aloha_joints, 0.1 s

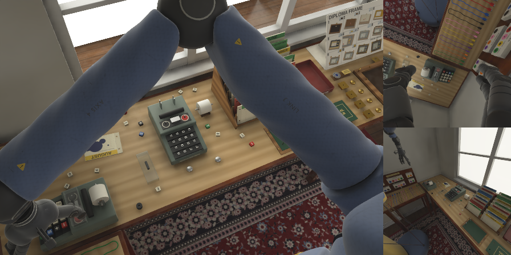R joints 119 -7 -108 97 -65 26 105, 615 283 503, 0 0 -100, 0 100 0, 145, tips 0 -85 177, 15 83 179, -15 83 179. Torso joints 907. Base. Camera 236 199 1357, 38 -39 -84, -68 -73 3
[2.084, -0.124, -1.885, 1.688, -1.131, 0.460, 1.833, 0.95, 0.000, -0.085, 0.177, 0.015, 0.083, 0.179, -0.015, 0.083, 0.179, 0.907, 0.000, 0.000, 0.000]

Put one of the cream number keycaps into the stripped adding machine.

[2.066, -0.079, -1.895, 1.738, -1.128, 0.426, 1.840, 0.84, 0.000, -0.076, 0.176, 0.015, 0.073, 0.178, -0.015, 0.073, 0.178, 0.907, 0.000, 0.000, 0.000]
